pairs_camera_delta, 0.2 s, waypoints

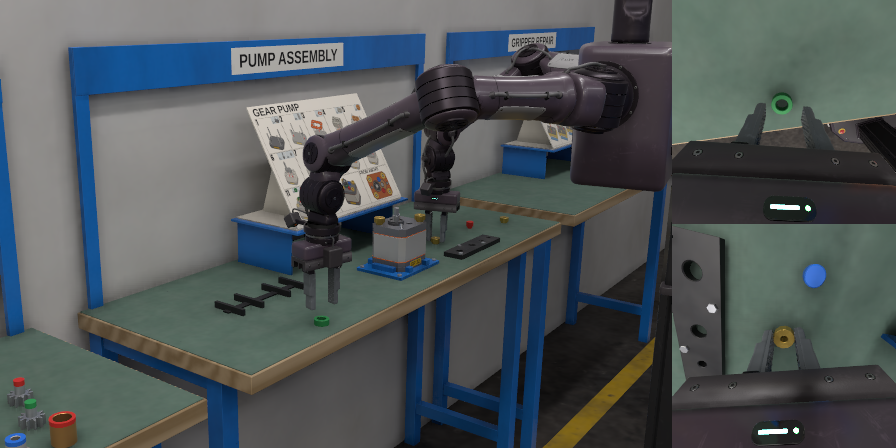R 260 33 2130, 0 97 26, -93 -9 34, 24. L -27 147 1579, 0 97 26, 79 -15 59, 43. Base. Camera 1444, 1 -97 -26

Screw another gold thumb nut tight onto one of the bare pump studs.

R: position x=-1 y=-5 z=-2 rotation rx=+0.0 ry=-0.5 rz=-0.2 grip=-12 | L: position x=+0 y=+0 z=+0 | base forward=+0 left=+0 turn_left=+0.0
